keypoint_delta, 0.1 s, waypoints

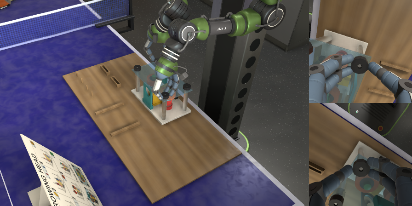R 30 755 1128, 0 100 -1, 94 0 -34, 24, tips 0 -22 145, 12 19 146, -12 20 146. L 54 755 907, 0 100 0, -71 0 -71, 24, tips 0 21 145, 12 -20 146, -12 -19 146. Base. Camera 901, 1 66 75, 100 -2 0

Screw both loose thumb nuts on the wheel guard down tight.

R499500499494500476506500527t500498500i500502500m500502500 L502500499519499480479499520t500504500i500497500m500497500 B500500500
